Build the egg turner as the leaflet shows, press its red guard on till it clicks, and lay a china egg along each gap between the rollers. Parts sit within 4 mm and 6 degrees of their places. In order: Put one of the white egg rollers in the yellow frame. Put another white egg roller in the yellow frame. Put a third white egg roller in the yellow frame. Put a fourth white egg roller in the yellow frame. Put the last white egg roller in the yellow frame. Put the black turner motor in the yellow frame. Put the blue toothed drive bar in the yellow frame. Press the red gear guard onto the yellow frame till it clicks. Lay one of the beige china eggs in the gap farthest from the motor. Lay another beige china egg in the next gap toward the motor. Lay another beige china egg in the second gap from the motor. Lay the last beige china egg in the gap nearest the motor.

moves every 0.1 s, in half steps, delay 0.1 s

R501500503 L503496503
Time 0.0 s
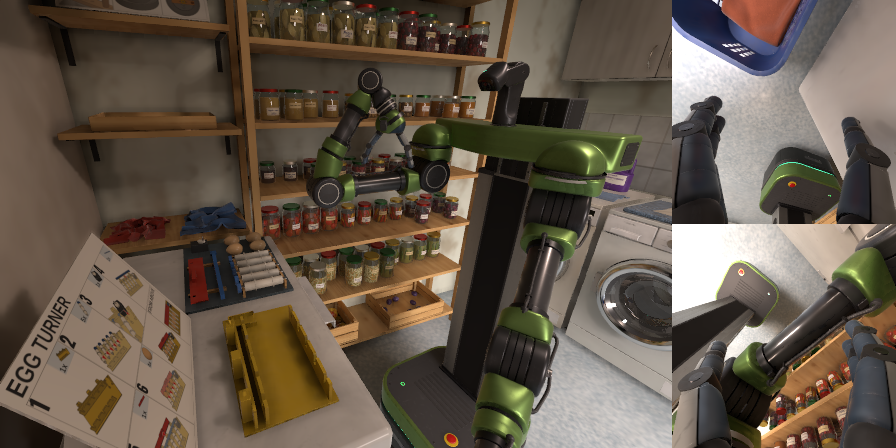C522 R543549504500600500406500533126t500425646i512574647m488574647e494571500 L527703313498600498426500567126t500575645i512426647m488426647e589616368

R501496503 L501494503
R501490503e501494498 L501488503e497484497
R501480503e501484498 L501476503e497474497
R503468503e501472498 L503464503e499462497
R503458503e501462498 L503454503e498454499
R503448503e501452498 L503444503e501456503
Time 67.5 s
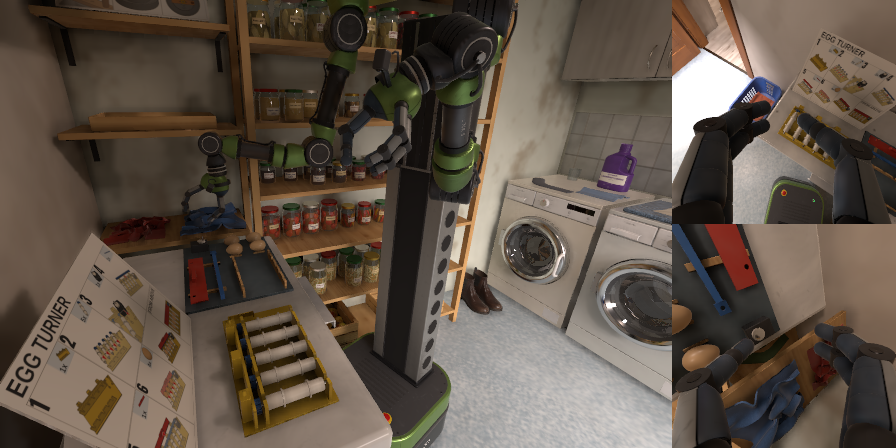C522 R387597507450586485416448481067t500458645i512541646m488541647e483546534 L509522368456571445422500562029t500524646i512477646m488477647e572547438

R482564517523476448500
R492554509515490459500
R501534506508498477500
hold
hold
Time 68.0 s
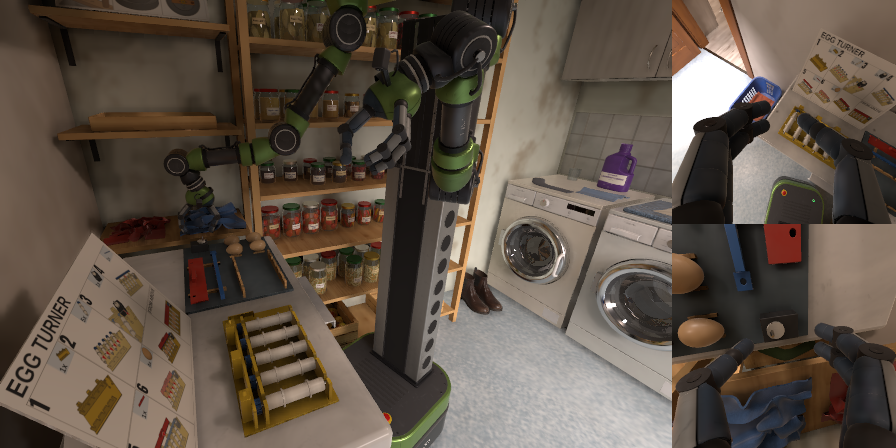C522 R384612510485599493410484460067t500458645i512541646m488541646e458535528 L509521368456571445422500562029t500524646i512477646m488477647e572547438

hold
R502498501
hold
L500500500
hold
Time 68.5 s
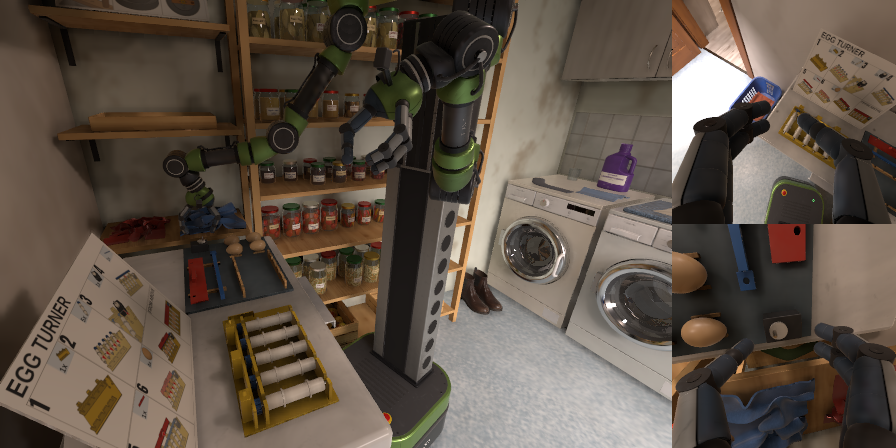C522 R384612511486599494410485460067t500458645i512541646m488541646e458534528 L509521368456571445422500562029t500524646i512477646m488477647e572547438

hold
hold
hold
hold
hold
hold
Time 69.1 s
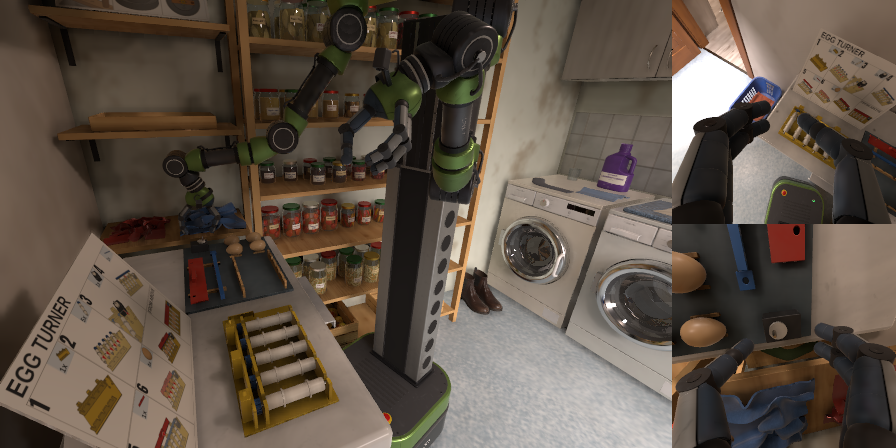C522 R384612511486599494409485460067t500458645i512541646m488541646e458534528 L509521368456571445422500562029t500524646i512477646m488477647e572547438

L504498501
hold
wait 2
R497518501
R494538501
R492554502
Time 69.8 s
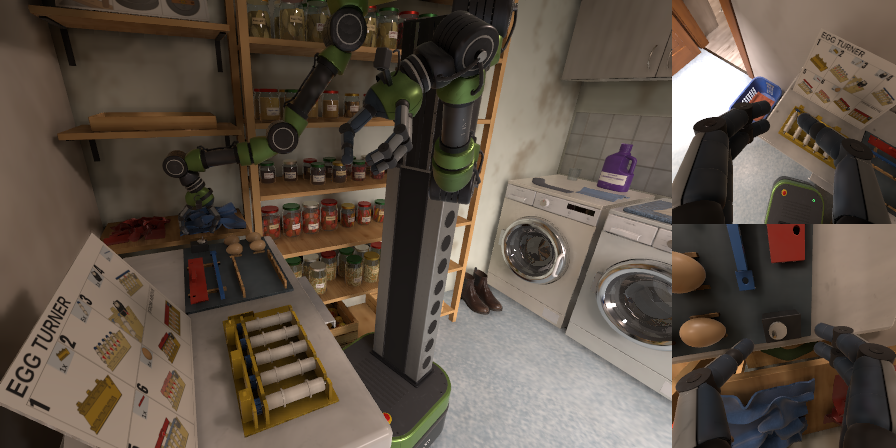C522 R384613511486599494410485460067t500458645i512541646m488541646e457534528 L510521368456571445422500562029t500524646i512477646m488477647e572547438

R494558501
R499552502499500502500 L502500501
R503544502t500504500i500496500m500496500
R504526501t500505500i500495500m500495500
Rt500505500i500495500m500495500
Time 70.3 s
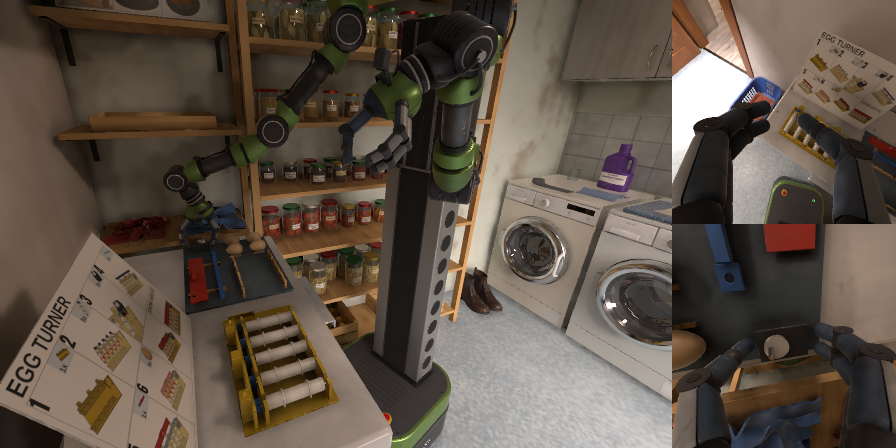C522 R382625511486599494410484460066t500458645i512541647m488541647e450528526 L509521368456571445422500562029t500524646i512477646m488477647e572547438

Rt500505500i500495500m500495500
Rt500505500i500495500m500495500
Rt500505500i500495500m500495500
Rt500501500i500499500m500499500
R503498502t500506499i500495499m500495499
Rt500513497i500490498m500491498
Rt500517496i500487497m500487497
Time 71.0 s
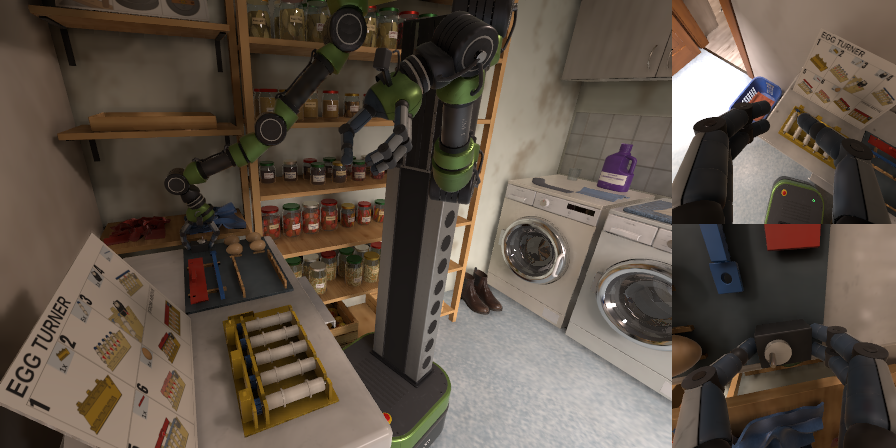C522 R382627511485599494410484460053t500465645i512534646m488534646e449527526 L509521368456571445422500562029t500524646i512477646m488477647e572547439

R502496501499500502500
R502482501496500509500t500517497i500486498m500487498
R504462501495498518500i500487498m500487498
R509436497496498521500
R515418488496494521500
R523424472497476515500
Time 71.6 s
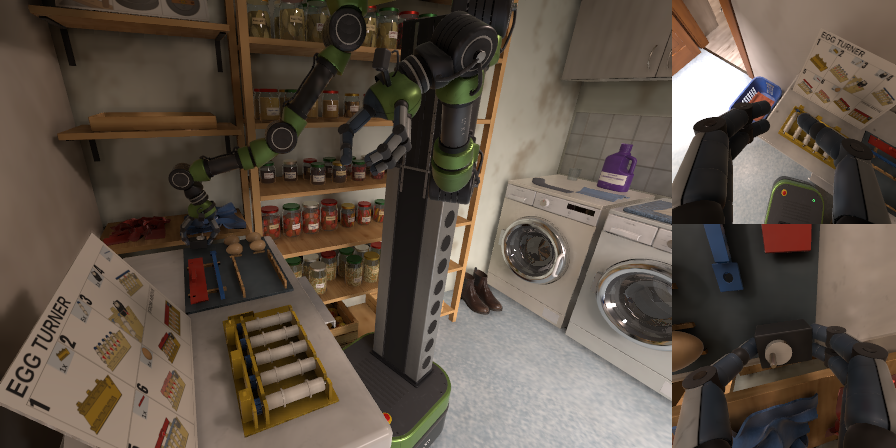C522 R382622511478597491411476460051t500466645i512534646m488534646e459535528 L509521368456571445422500562029t500524646i512477646m488477647e572547438

R531444456501452510500
R540468440506434506500
R546484427508424506500
R552494422509422504500
R553498420509422504500
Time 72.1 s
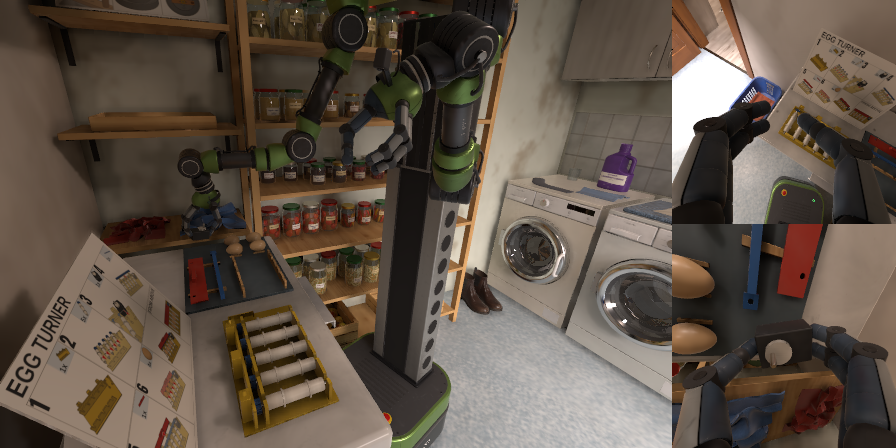C522 R389610500474595483433470432051t500466645i512534646m488534646e472542527 L509521368456571445422500562029t500524646i512477646m488477647e572547438

R553498420508422503500
R555498421507422504500
R553498420505424503500
R551498419505424503500
R551498419506426502500
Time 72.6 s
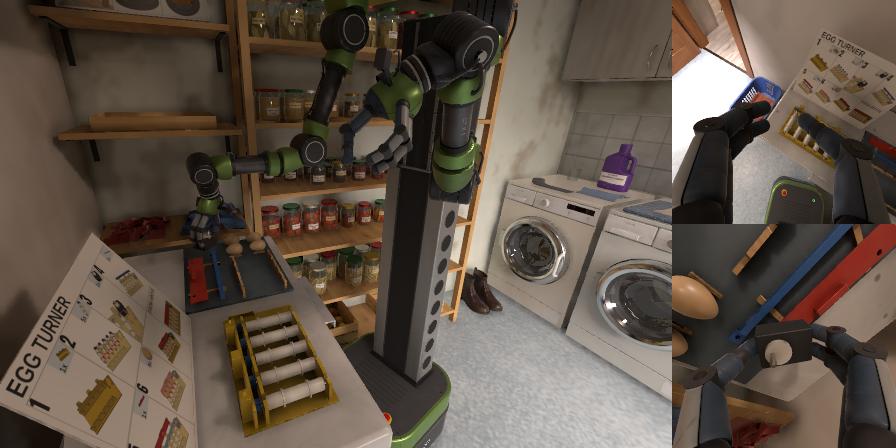C522 R401610482484596477484474405051t500466645i512534646m488534646e480544523 L510521368456571445422500562029t500524646i512477646m488477647e572547438

R553498420504426501500
R553496420504428501500
R553496420504428501500
R551496419504428498500
R551498419504426498500
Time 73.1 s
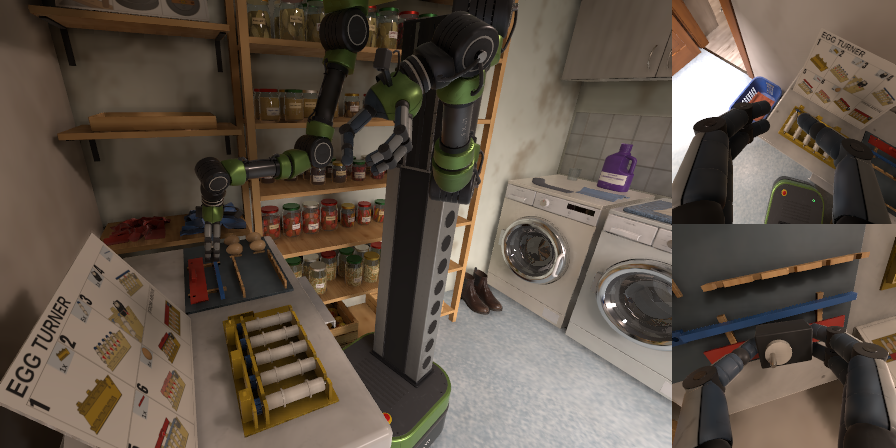C522 R412610464497597476538478410051t500466645i512534646m488534646e485544519 L509521368456571445422500562029t500524646i512477646m488477647e572547438

R551498419502426497500
R551500419501428498500
R551498419501428498500
R551496419498426499500
R553496420498424499500
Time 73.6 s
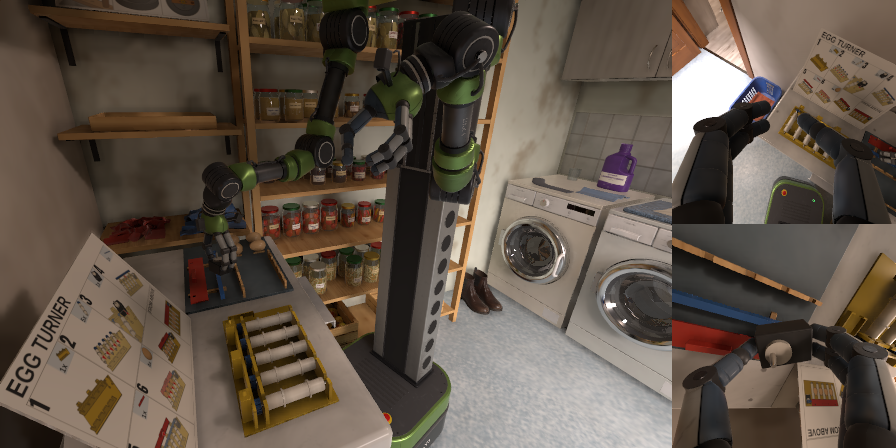C522 R424610446512597481580479443051t500466645i512534646m488534646e486543513 L510521368456571445422500562029t500524646i512477646m488477647e572547438

R553498420497424498500
R551498419497424498500
R551498419497426498500
R550498421496426499500
R551504423496426499500
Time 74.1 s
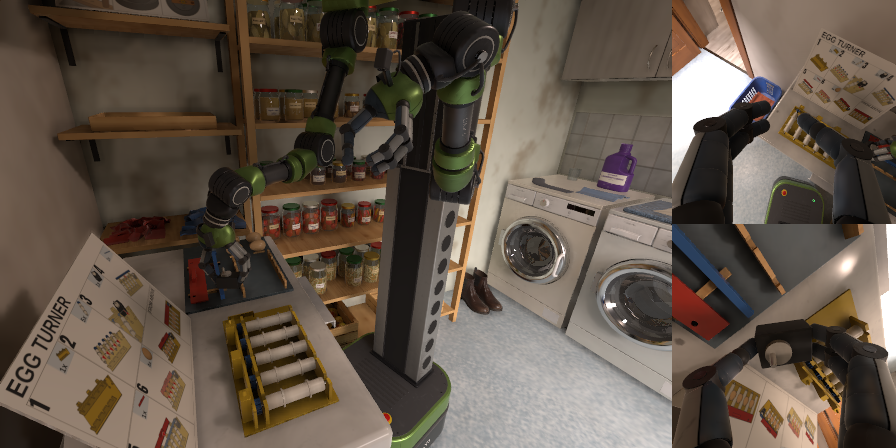C522 R434610430521597489597478491051t500466645i512534646m488534646e486540505 L510521368456571445422500562029t500524646i512477646m488477647e572547439

R543516435496436499500
R533532447497450498500
R521542468497470498500
R510544485 L501498503
R505530496
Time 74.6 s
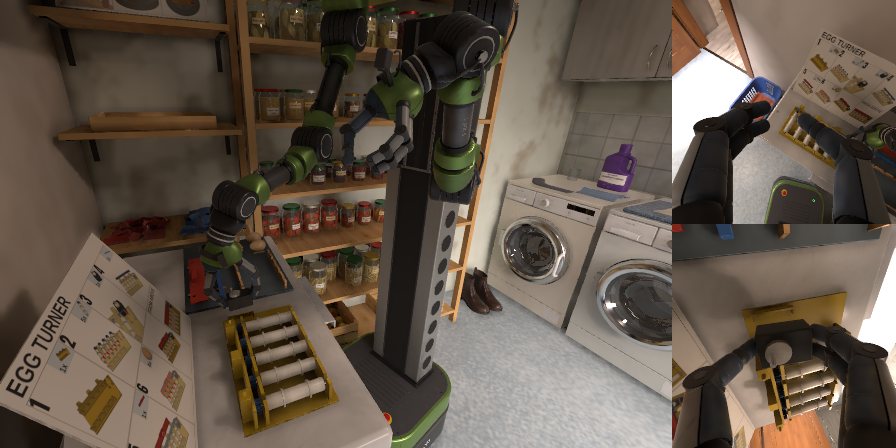C522 R444615414526597499589477540051t500466645i512534646m488534646e484535495 L510521368456571445422500562029t500524646i512477646m488477647e572547439

R503514502
hold
hold
hold
hold
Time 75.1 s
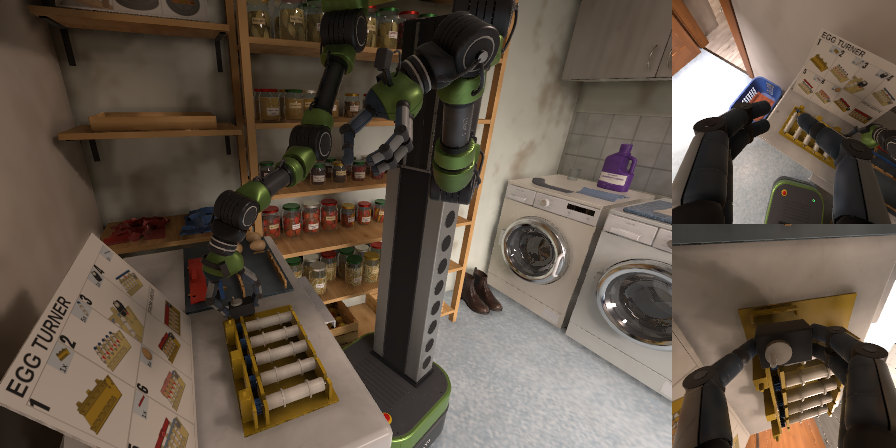C522 R445620413526597499588477541051t500466645i512534646m488534646e484534494 L510521368456571445422500562029t500524646i512477646m488477647e572547438

hold
hold
hold
R498498503
R497498505
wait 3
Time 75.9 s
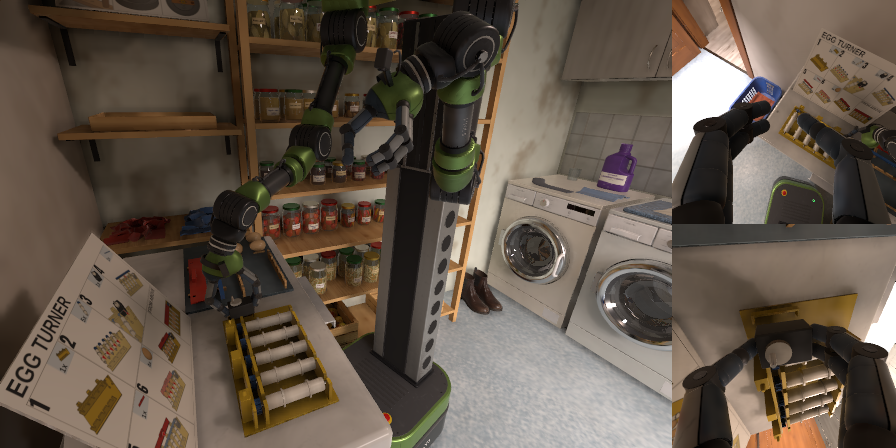C522 R444620413526597499588477541051t500466645i512534646m488534646e484534494 L510521368456571445422500562029t500524646i512477646m488477647e572547438

R501498503500498500500
R501502503
R501506503500498500500
R501510503501498498500
R501510503501496498500
R501512503
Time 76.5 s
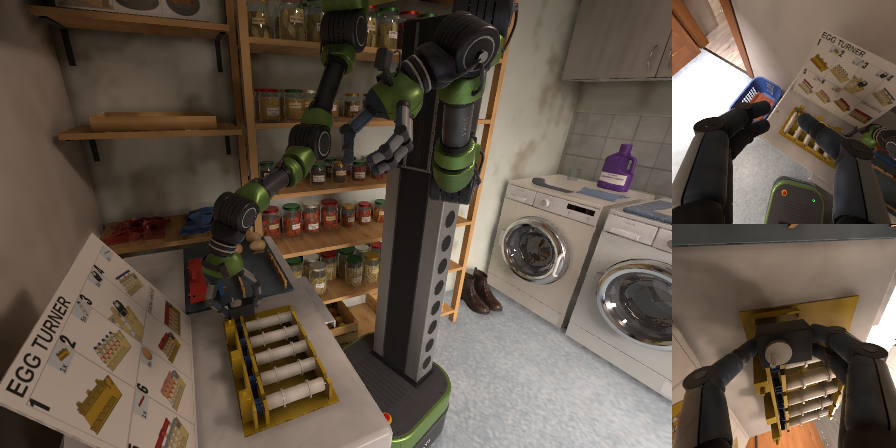C522 R444621413526597500588476542051t500466645i512534646m488534646e483533493 L510521368456571445422500562029t500524646i512477646m488477647e572547438

R501512503
R501512503
R498506503
R494504506
R494502506502500504500
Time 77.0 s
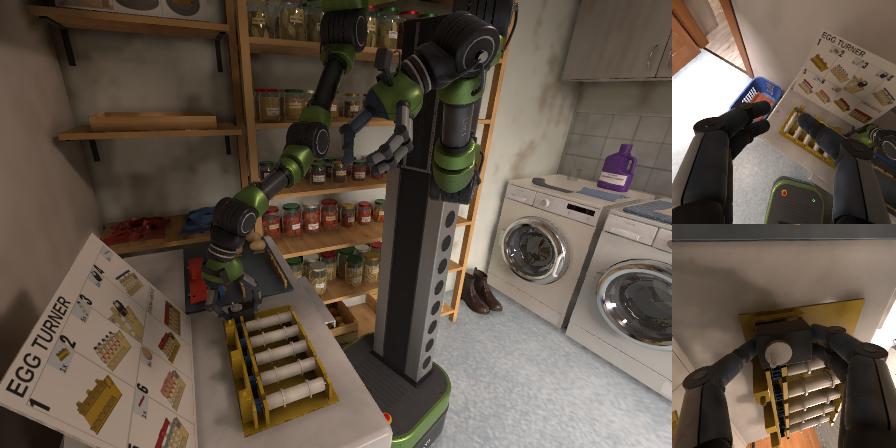C522 R444624413527596500587476543051t500466645i512534646m488534646e482532491 L510521368456571445422500562029t500524646i512477646m488477647e572547438

R498502503505500511500
R502504501507500514500
R502504501509500516500
R503506502507500514500
R503508502507500512500
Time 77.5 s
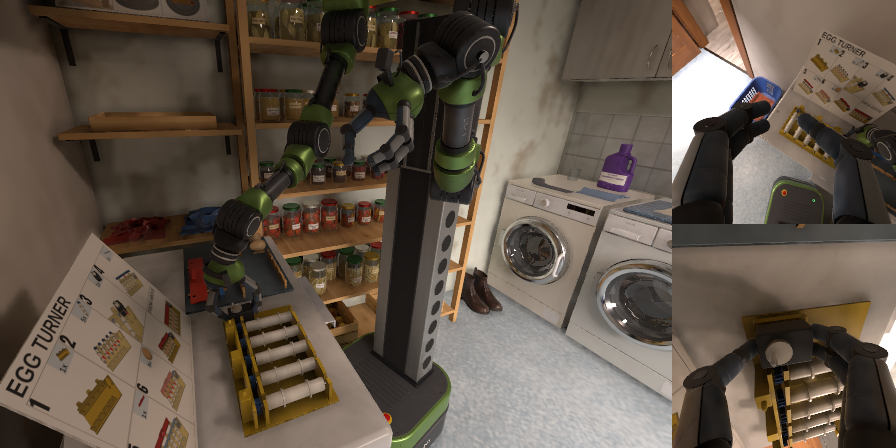C522 R444625413520598504588480542051t500466645i512535647m488534646e483531489 L510521368456571445422500562029t500524646i512477646m488477647e572547438

R503510502504500508500
R503510502
R502510504
hold
hold
